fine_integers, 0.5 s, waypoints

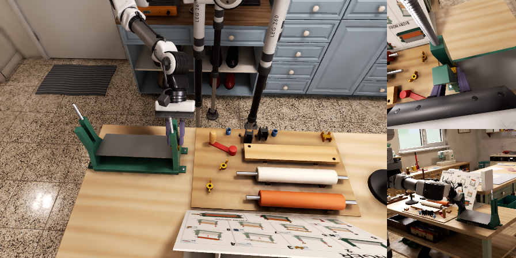R 680 -7 102, 59 21 -78, 33 -94 0, 25. Base. Camera 1031 214 707, -55 -25 -80, -38 92 -2
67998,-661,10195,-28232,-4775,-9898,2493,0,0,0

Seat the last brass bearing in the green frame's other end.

68066,-789,10095,-28263,-4758,-9859,3594,-3,20,1
